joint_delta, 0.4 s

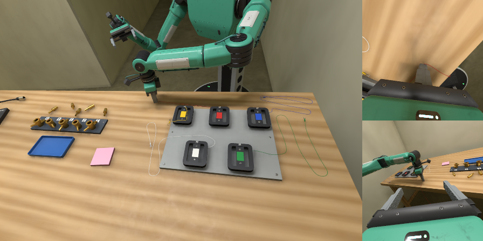R joints 25 26 9 114 -87 80 -27, 573 -230 185, 39 91 -16, 90 -41 -14, 110. L joints 87 23 -92 78 -92 87 -159, 677 99 12, 0 0 -100, -56 -83 0, 0. Torso joints 502. Camera 1005 723 586, -40 -55 -74, -71 70 -13

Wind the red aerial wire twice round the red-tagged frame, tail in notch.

R501500500499500500500500 L498499499498497495500501
